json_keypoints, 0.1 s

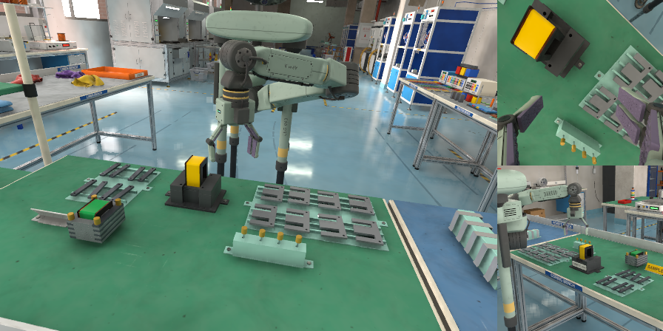R 628 32 164, 0 -1 -100, -61 79 -1, 104. Base. Camera 1325 186 466, -90 -14 -42, -18 98 6
{"arm": {"points": [627.8, 32.5, 284.3, 665.9, -17.3, 164.7, 589.8, 80.5, 163.9]}, "base": [0.0, 0.0, 0.000]}

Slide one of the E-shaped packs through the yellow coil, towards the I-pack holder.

{"arm": {"points": [638.6, 77.9, 258.3, 692.1, 45.1, 138.7, 585.9, 109.1, 137.9]}}
